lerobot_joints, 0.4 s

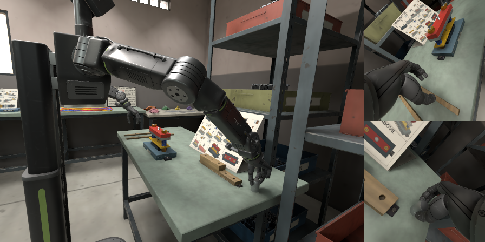R joints 74 53 -118 59 98 -13 8, 594 -437 38, 0 0 -100, 100 2 0, 25, tips 12 20 105, 21 57 106, 5 58 106, -8 34 55, -17 33 50. L joints 93 107 -124 120 95 -30 -34, 334 397 132, 0 0 -100, -82 57 0, 43, tips 13 -11 105, 20 -67 105, 5 -68 105, -8 -34 56, -18 -33 50. Torso joints 824. Base. Camera 43 -835 372, 48 86 -18, 88 -48 4
{"right_j1.pos": 74.3, "right_j2.pos": 52.8, "right_j3.pos": -118.1, "right_j4.pos": 59.2, "right_j5.pos": 97.8, "right_j6.pos": -13.4, "right_j7.pos": 8.4, "right_grip.pos": 32, "right_thumb_x.pos": 12.3, "right_thumb_y.pos": 19.8, "right_thumb_z.pos": 105.0, "right_index_x.pos": 20.5, "right_index_y.pos": 57.2, "right_index_z.pos": 105.9, "right_middle_x.pos": 5.5, "right_middle_y.pos": 58.4, "right_middle_z.pos": 106.1, "right_ring_x.pos": -8.0, "right_ring_y.pos": 34.2, "right_ring_z.pos": 55.2, "right_little_x.pos": -17.5, "right_little_y.pos": 32.8, "right_little_z.pos": 49.9, "left_j1.pos": 92.8, "left_j2.pos": 107.1, "left_j3.pos": -123.7, "left_j4.pos": 119.7, "left_j5.pos": 94.6, "left_j6.pos": -29.7, "left_j7.pos": -33.8, "left_grip.pos": 54, "left_thumb_x.pos": 13.0, "left_thumb_y.pos": -11.4, "left_thumb_z.pos": 104.7, "left_index_x.pos": 20.0, "left_index_y.pos": -66.8, "left_index_z.pos": 105.4, "left_middle_x.pos": 4.9, "left_middle_y.pos": -67.6, "left_middle_z.pos": 105.3, "left_ring_x.pos": -8.2, "left_ring_y.pos": -33.5, "left_ring_z.pos": 55.8, "left_little_x.pos": -18.0, "left_little_y.pos": -32.6, "left_little_z.pos": 50.2, "t1.pos": 823.8, "forward.pos": 0.0, "left.pos": 0.0, "turn_left.pos": 0.0}

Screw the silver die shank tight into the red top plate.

{"right_j1.pos": 74.3, "right_j2.pos": 52.8, "right_j3.pos": -118.1, "right_j4.pos": 59.2, "right_j5.pos": 97.8, "right_j6.pos": -13.4, "right_j7.pos": 8.4, "right_grip.pos": 12, "right_thumb_x.pos": 13.2, "right_thumb_y.pos": 29.4, "right_thumb_z.pos": 103.2, "right_index_x.pos": 19.8, "right_index_y.pos": 53.6, "right_index_z.pos": 104.2, "right_middle_x.pos": 5.5, "right_middle_y.pos": 54.0, "right_middle_z.pos": 104.2, "right_ring_x.pos": -8.0, "right_ring_y.pos": 34.2, "right_ring_z.pos": 53.2, "right_little_x.pos": -17.5, "right_little_y.pos": 32.9, "right_little_z.pos": 47.9, "left_j1.pos": 92.8, "left_j2.pos": 107.1, "left_j3.pos": -123.7, "left_j4.pos": 119.7, "left_j5.pos": 94.6, "left_j6.pos": -29.7, "left_j7.pos": -33.8, "left_grip.pos": 54, "left_thumb_x.pos": 13.5, "left_thumb_y.pos": -10.7, "left_thumb_z.pos": 104.6, "left_index_x.pos": 19.9, "left_index_y.pos": -67.2, "left_index_z.pos": 105.3, "left_middle_x.pos": 4.9, "left_middle_y.pos": -68.0, "left_middle_z.pos": 105.2, "left_ring_x.pos": -8.2, "left_ring_y.pos": -33.4, "left_ring_z.pos": 55.8, "left_little_x.pos": -17.7, "left_little_y.pos": -32.7, "left_little_z.pos": 49.5, "t1.pos": 823.8, "forward.pos": -0.2, "left.pos": -0.1, "turn_left.pos": 0.0}
